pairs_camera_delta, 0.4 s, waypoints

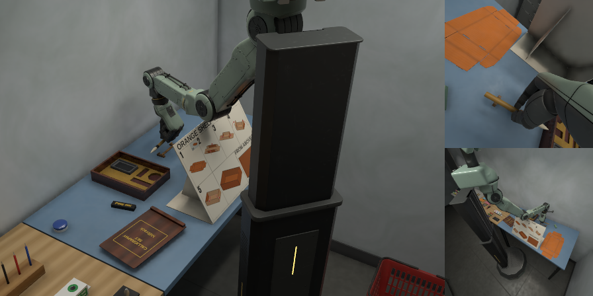R -226 -42 1958, -35 69 64, 79 58 -19, 0, tips 19 43 149, 21 69 151, 8 53 78, -13 50 69. Base. Camera 1093, 2 -84 -54

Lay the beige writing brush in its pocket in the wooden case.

position x=-25 y=-9 z=-23 rotation rx=-0.3 ry=-20.8 rz=-5.8 thumb thumb_x=+0 thumb_y=+9 thumb_z=-2 index index_x=+1 index_y=-8 index_z=-2 middle middle_x=+0 middle_y=+0 middle_z=+0 ring ring_x=+0 ring_y=+0 ring_z=+0 | base forward=+0 left=+0 turn_left=+0.0
